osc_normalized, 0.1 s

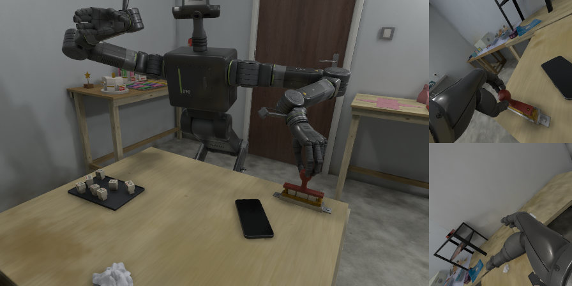R 510 -101 486, 72 68 -12, 69 -72 3, 96, tips 15 -12 123, 21 106 124, 4 106 125, -13 107 122, -28 104 102. L 436 497 103, 26 17 -95, -76 -57 -31, 25, tips 16 -27 124, 25 -67 125, 7 -67 125, -10 -43 56, -22 -42 51. Camera 1160 486 439, -87 -32 -36, -36 93 3

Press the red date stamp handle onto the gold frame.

[0.005, 0.003, -0.002, 0.000, 0.000, 0.000, -1.00, 0.000, 0.000, 0.000, 0.000, 0.000, 0.000, 0.000, 0.000, 0.000, 0.000, 0.000, 0.000, 0.000, 0.000, 0.000, 0.009, 0.004, 0.022, 0.000, 0.000, 0.000, 0.79, -0.011, 0.042, 0.021, 0.003, -0.033, 0.013, 0.000, -0.024, 0.012, 0.000, 0.000, 0.000, 0.000, 0.000, 0.000]
